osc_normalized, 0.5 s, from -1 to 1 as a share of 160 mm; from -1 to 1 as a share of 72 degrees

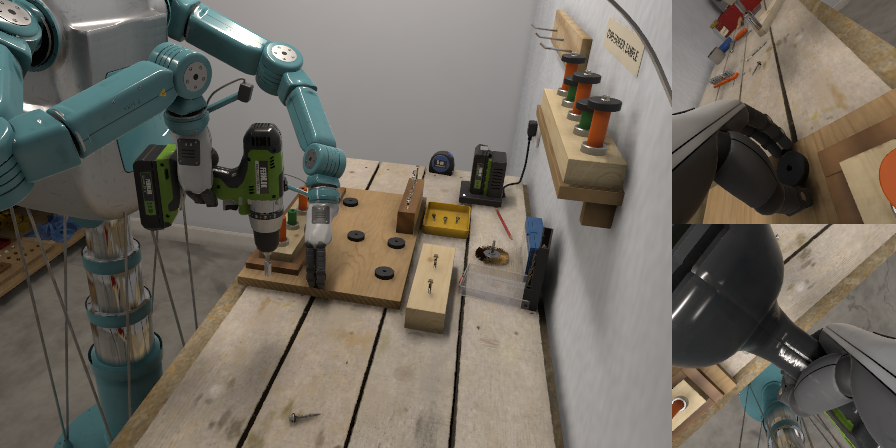R 346 -182 257, -8 73 -68, 7 -67 -74, 0, tips 15 58 109, 21 44 88, 5 37 78. L 485 -38 37, 0 0 -100, -26 96 0, 50, tips 15 -14 125, 21 -80 125, 4 -79 125. Base. Camera 748 -1034 648, -20 88 -44, 97 24 3

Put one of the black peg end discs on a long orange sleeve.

[0.000, 0.000, 0.000, 0.000, 0.000, 0.000, 1.00, 0.000, 0.000, 0.000, 0.000, 0.000, 0.000, 0.000, 0.000, 0.000, -0.002, 0.000, -0.004, 0.000, 0.000, 0.000, 0.60, 0.006, -0.094, -0.011, 0.000, 0.067, -0.003, 0.000, 0.049, -0.008, 0.000, 0.000, 0.000]
